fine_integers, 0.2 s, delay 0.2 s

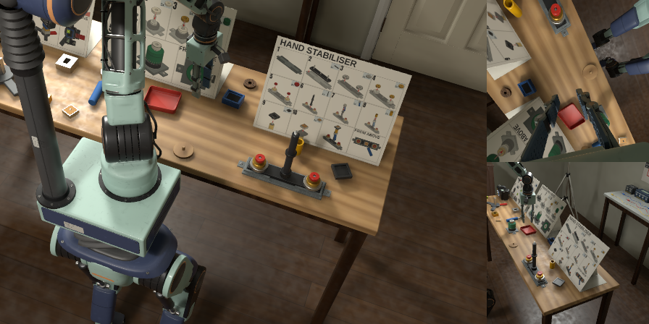R 459 -20 193, 0 0 -100, -97 22 0, 42. Base. Camera -749 -426 1425, 62 13 -77, 32 -94 11
45948,-1998,19296,19544,-24564,4,4197,0,0,0

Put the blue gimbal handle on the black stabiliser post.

47606,7870,16814,26179,-17434,-1,4198,-6,18,1
